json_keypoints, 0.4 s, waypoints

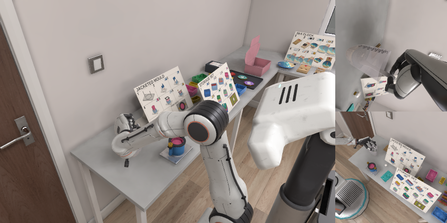R 662 -193 146, 6 -94 -35, 100 6 0, 0, tips 25 50 155, 26 79 157, 9 64 89, -14 61 80, -31 59 72. Base. Camera -30 474 879, 50 -66 -56, -80 -61 1
{"arm": {"points": [654.8, -80.2, 187.8, 651.5, -193.2, 146.4, 671.9, -191.9, 146.4], "thumb": [25.0, 50.0, 154.7], "index": [25.9, 79.5, 156.7], "middle": [9.3, 64.0, 89.4], "ring": [-14.2, 61.0, 79.6], "little": [-31.0, 58.9, 72.3]}, "base": [0.0, 0.0, 0.000]}

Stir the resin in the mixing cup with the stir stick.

{"arm": {"points": [654.2, -48.3, 187.6, 649.6, -161.3, 146.3, 669.5, -160.3, 146.2], "thumb": [25.8, 60.8, 149.6], "index": [27.9, 69.0, 151.2], "middle": [9.4, 63.6, 88.8], "ring": [-14.4, 61.4, 79.3], "little": [-30.3, 58.5, 72.8]}}
